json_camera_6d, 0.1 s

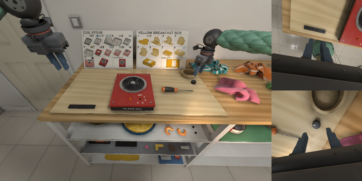R 407 -118 706, 0 76 65, 83 -37 42, 52. L -294 -97 431, 1 65 76, 100 1 -2, 20. Base. Camera 476, 0 -75 -66
{"right": {"position": [0.407, -0.118, 0.706], "rotation": [-0.560, -0.541, 0.627, 0.829, -0.366, 0.424], "gripper": 0.052}, "left": {"position": [-0.294, -0.097, 0.431], "rotation": [0.016, -0.760, 0.650, 1.000, 0.007, -0.016], "gripper": 0.020}, "base": [0.000, 0.000, 0.000]}

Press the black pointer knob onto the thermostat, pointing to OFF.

{"right": {"position": [0.407, -0.113, 0.712], "rotation": [-0.559, -0.547, 0.623, 0.829, -0.368, 0.421], "gripper": 0.052}, "left": {"position": [-0.294, -0.097, 0.432], "rotation": [0.020, -0.759, 0.651, 1.000, 0.011, -0.017], "gripper": 0.020}, "base": [0.000, 0.000, 0.000]}
